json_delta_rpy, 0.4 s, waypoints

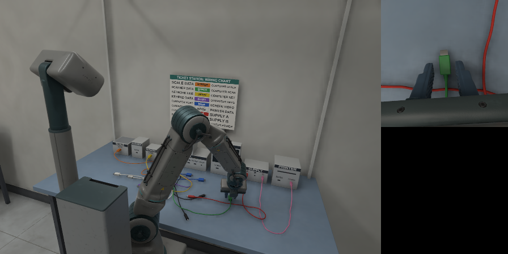R 451 -246 29, 47 13 -87, 26 -97 -1, 31. Base. Camera -502 -355 701, 89 30 -33, 33 -94 3

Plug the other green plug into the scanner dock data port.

{"arm": {"position": {"x": 6.4, "y": 1.3, "z": -12.0}, "rotation": {"roll": 0.0, "pitch": 0.0, "yaw": 0.3}}, "base": {"forward": 0.1, "left": 0.0, "turn_left": 0.0}}
